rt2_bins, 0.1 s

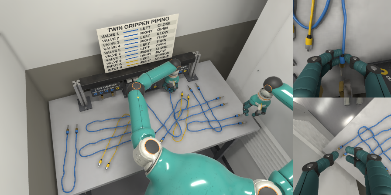R 498 -187 208, -1 -3 -100, 1 100 -3, 15, tips 0 -17 146, 12 15 146, -12 15 146. L 626 274 35, 0 0 -100, -43 90 0, 6, tips 0 13 144, 12 -8 146, -12 -11 146. Base. Camera -222 146 1128, 55 19 -82, 35 -94 2

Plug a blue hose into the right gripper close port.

0 128 128 128 128 128 128 225 128 128 128 128 128 128 128 128 128 122 121 140 128 128 132 255 128 128 127 128 129 127 128 129 127 128 128 128
